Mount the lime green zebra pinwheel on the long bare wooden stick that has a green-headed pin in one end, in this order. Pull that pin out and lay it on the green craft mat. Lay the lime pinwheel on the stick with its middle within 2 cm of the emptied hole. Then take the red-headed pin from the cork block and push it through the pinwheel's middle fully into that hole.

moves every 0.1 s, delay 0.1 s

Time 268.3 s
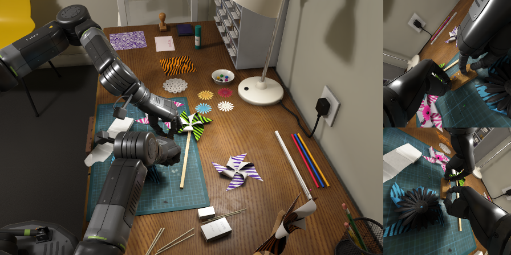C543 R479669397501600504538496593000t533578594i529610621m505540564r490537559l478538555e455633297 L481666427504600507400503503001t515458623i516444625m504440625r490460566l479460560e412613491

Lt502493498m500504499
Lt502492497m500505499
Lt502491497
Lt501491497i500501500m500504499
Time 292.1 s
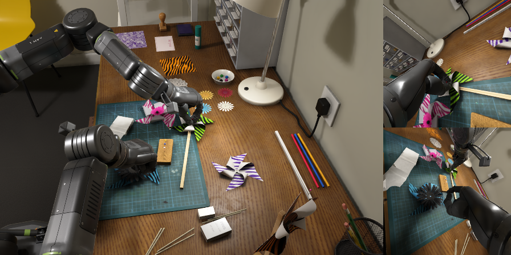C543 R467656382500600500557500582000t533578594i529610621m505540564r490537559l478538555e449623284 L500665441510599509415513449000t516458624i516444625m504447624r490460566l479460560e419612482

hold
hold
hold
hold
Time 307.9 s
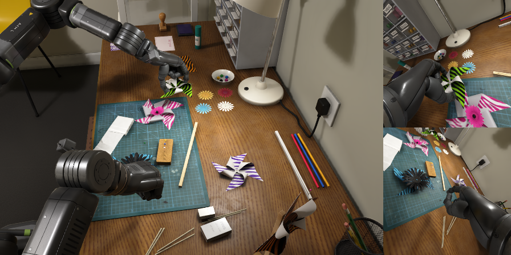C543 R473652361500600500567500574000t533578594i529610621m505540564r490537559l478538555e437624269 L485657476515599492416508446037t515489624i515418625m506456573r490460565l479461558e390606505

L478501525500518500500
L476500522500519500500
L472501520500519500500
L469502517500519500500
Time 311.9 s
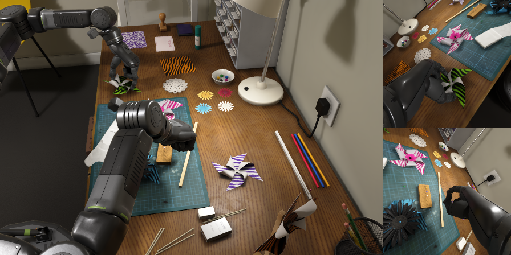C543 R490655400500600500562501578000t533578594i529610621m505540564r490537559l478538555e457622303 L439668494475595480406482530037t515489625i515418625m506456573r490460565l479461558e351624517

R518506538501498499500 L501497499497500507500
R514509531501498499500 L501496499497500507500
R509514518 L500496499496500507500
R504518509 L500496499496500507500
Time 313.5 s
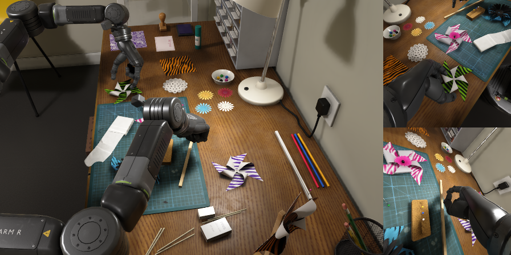C543 R497665416500600500560500580000t533578594i529610621m505540564r490537559l478538555e461628321 L440666494459586470411469532038t515489625i515417625m506456574r490460566l479461559e361620517

hold
R499499498
R500499497
hold
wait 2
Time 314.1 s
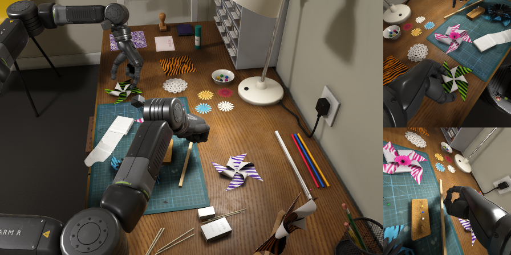C543 R497665416500600500560500580000t533578594i529610621m505540564r490537559l478538555e461628320 L440666494459586470411469532038t515489625i515417625m506456574r490460566l479461559e361620517

R499501499 L499494499t500503500i500497500
R499505500 L499489499t500508500i500492500
R499508500 L499484499t500511500i500489500
R499508500 L499483498501501500500
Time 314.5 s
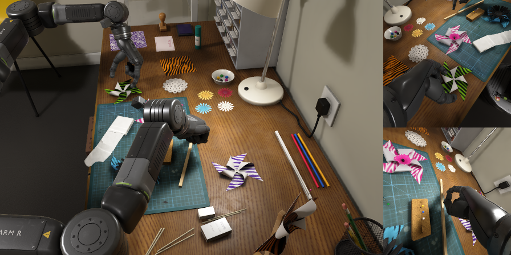C543 R497667416500600500560500580000t533578594i529610621m505540564r490537559l478538555e461628320 L440663494459586470411469532045t515494625i515412625m506456574r490460566l479461559e361619517

R499507499 L499485496503502495500
R498505499 L498490494505504490500
R496503500 L497494493507506487500
R495501500 L497495492507507486500
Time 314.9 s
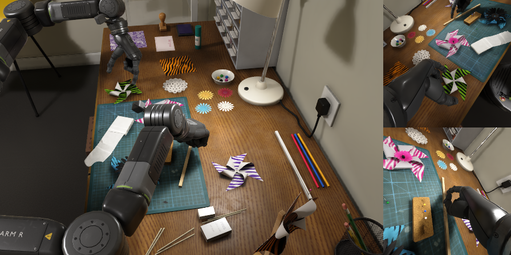C543 R497670416500600500560500580000t533578594i529610621m505540564r490537559l478538555e461630320 L439659493465591476410474534055t515501625i515406625m506456574r490460566l479461559e359619517

R495500500 L497495492508507485500
R495499500 L497496492508506485500
R495499500 L497496491508507485500
R495498500 L497497491507507486500
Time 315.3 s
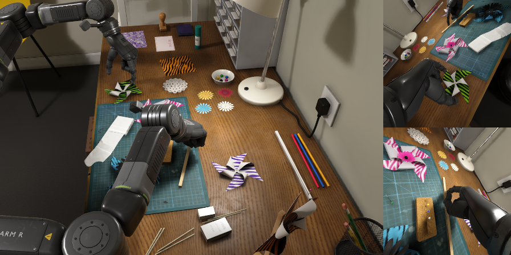C543 R495670416500600500560500580000t533578594i529610621m505540564r490537559l478538555e461630320 L439658490482598489409488540055t515501625i515406625m506456574r490460566l479461559e352622517

R496499499 L497497492507506487500
R496499500 L497497494506505488500
L498497496504503492500
hold
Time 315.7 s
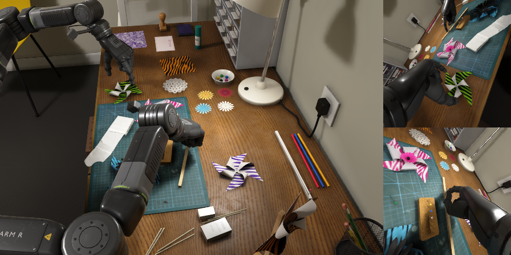C543 R494670416500600500560500580000t533578594i529610621m505540564r490537559l478538555e461630320 L439657488499600500412499547055t515501625i515406625m506456574r490460566l479461559e346625517

R499499499 L499499498
hold
L499499499
hold
hold
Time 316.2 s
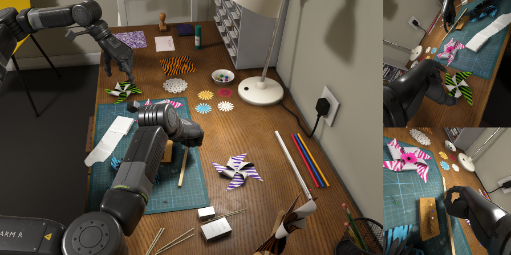C543 R494670416500600500560500580000t533578594i529610621m505540564r490537559l478538555e461630320 L439658488500600500412500547055t515501625i515406625m506456574r490460566l479461559e345626517

hold
R499498499 L499502499501501498500
R498498499 L498505499501501496500
L498508499501501494500
R498499499 L498508499502501494500
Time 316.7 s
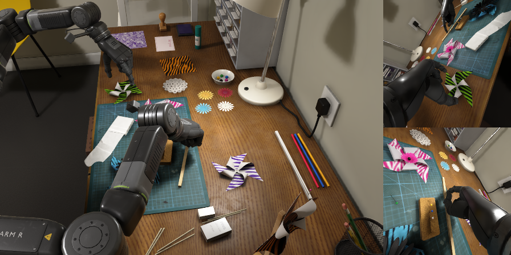C543 R494670417500600500560500580000t533578594i529610621m505540564r490537559l478538555e461630320 L439659488503600501412503548055t515501625i515406625m506456574r490460566l479461559e344627517

L498505499501501496500
hold
R499499499
hold
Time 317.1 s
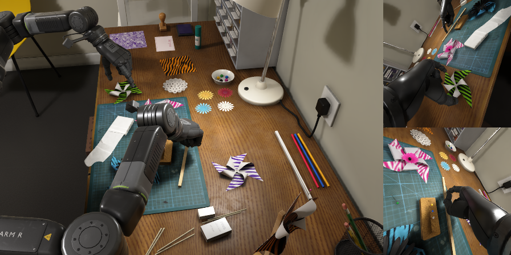C543 R493670416500600500560500580000t533578594i529610621m505540564r490537559l478538555e461630320 L439661488508600502413506549055t515501625i515406625m506456574r490460566l479461559e341629516

hold
R502496499 L500500500
R505492498 L500502500
R505480498 L499504499
R501470497 L499505499
R492464489 L499505499
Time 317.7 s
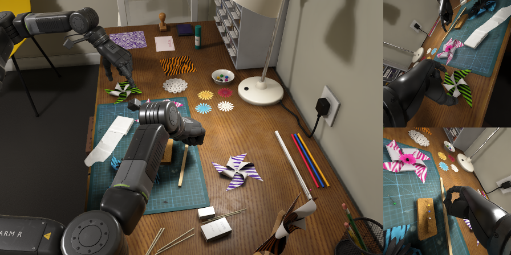C543 R495668416500600500560500580000t533578594i529610621m505540564r490537559l478538555e461629320 L439662488508600502413506549055t515501625i515406625m506456574r490460566l479461559e341629516

R482469478 L499506499
R471480466500499500500 L499505498
R464492458 L500505498
R460499454499498500500e486498451 L500506499
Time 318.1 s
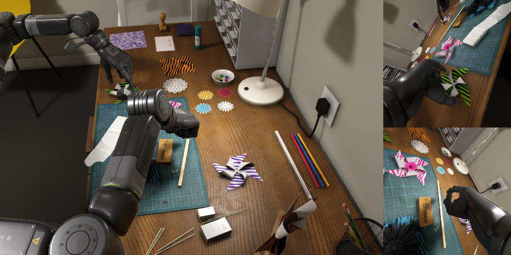C543 R489656409500600500560499580000t533578594i529610621m505540564r490537559l478538555e460623313 L439665488508600502413506549055t515501625i515406625m506456574r490460566l479461559e340629516

R459500453 L499506499
R460500455500498501500 L499506499
R464500459 L499505499
R473500469500499501500 L500505499
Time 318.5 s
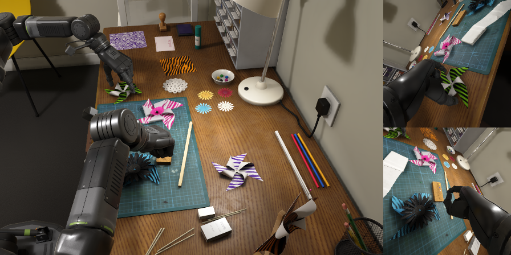C543 R474656391501600500558499581000t533578594i529610621m505540564r490537559l478538555e454623293 L439668488508600502413506549055t515501625i515406625m506456574r490460566l479461559e340630516

R482500480 L500503500
R491500491
R496500496
R499499499 L499499499
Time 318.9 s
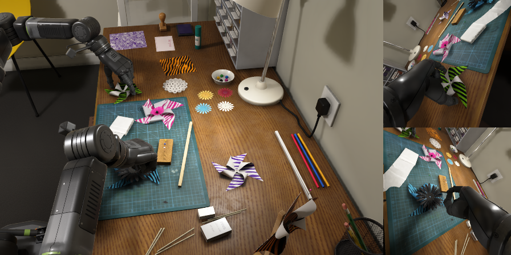C543 R467656382500600500557499582000t533578594i529610621m505540564r490537559l478538555e449624284 L439670488508600502413506549055t515501625i515406625m506456574r490460566l479461559e340630516

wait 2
Lt500495500i500506500
Lt500489500i500511500
Lt500489500i500511500
Lt500496500i500503500m500500499r500500499
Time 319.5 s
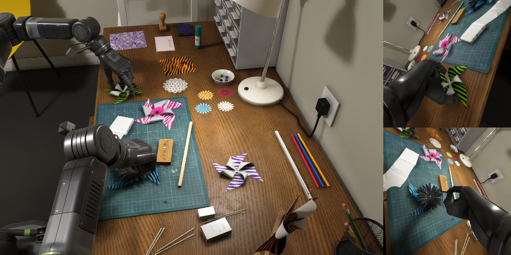C543 R467656382500600500557500582000t533578594i529610621m505540564r490537559l478538555e449624284 L439670488508600502413506549048t515497625i515412625m506456574r490460566l479461559e340630516

Lt500493500i500507500m500500497r500500497l500500498
Lt501493500i501507500
Lt501493500m500500497r500500497l501500497
Lt500493499i500506499m500500497r500500497
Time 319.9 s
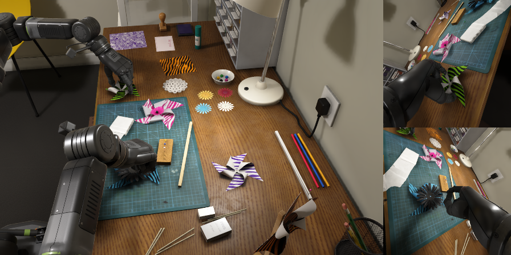C543 R467656382500600500557500582000t533578594i529610621m505540564r490537559l478538555e449624284 L439670488508600502413506549036t515489625i515419626m506456572r490460564l479461558e340630516

Lt500495500i500505500m500500497r500500497l501499498
Lt500497500i500504500m500500497r500499498l500499498
Lt500499500i500502500m500500499
Lt500499500m500500501r500499500l500500501
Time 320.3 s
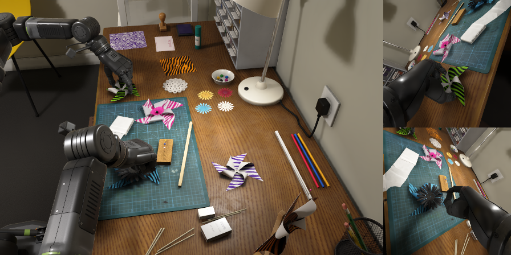C543 R467656382500600500557500582000t533578594i529610621m505540564r490537559l478538555e449624284 L439670488508600502413506549035t515487625i515420626m506456568r490460561l479460555e339630516

Lt500499500i500501500m500500502r500500502
Lt500499500m500500502l500501502
Li500501500m500500502r500500502l500501502
L500498499t501500500i500501500m500500502r500500502
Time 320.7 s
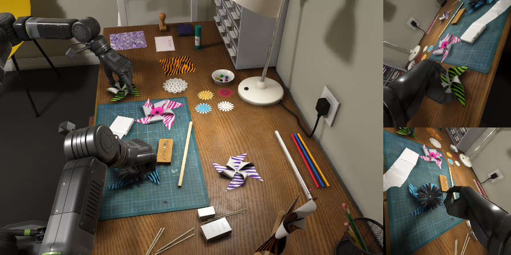C543 R467656382500600500557500582000t533578594i529610621m505540564r490537559l478538555e449624284 L439670488508600502413506549036t515488624i515419625m506456570r490460562l479460556e340630516

L500496499m500500502
L501494499l500500501
L501493499t499500500m500500501r500500501
L502492498t499499500i500499500m500500501
